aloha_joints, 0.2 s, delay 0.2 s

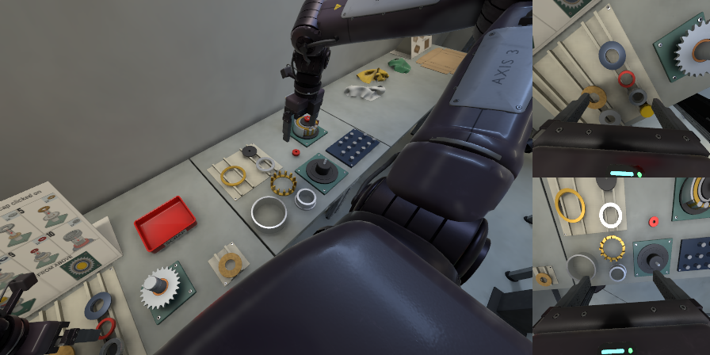R joints -12 125 2 103 -69 30 114, 416 -462 283, 0 0 -100, 0 -100 0, 110. L joints 101 67 -116 119 -74 -4 104, 388 288 127, 0 0 -100, -60 -80 0, 110. Torso joints 831. Base. Camera 111 -50 676, 46 -41 -79, -66 -75 0
[1.765, 1.172, -2.020, 2.083, -1.294, -0.071, 1.810, 1.00, -0.214, 2.180, 0.032, 1.803, -1.202, 0.525, 1.982, 1.00, 0.831, 0.000, 0.000, 0.000]

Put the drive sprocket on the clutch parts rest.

[1.862, 0.908, -2.032, 2.171, -1.282, 0.019, 2.148, 1.00, -0.209, 2.181, 0.031, 1.803, -1.205, 0.528, 1.979, 1.00, 0.829, 0.000, 0.000, 0.000]
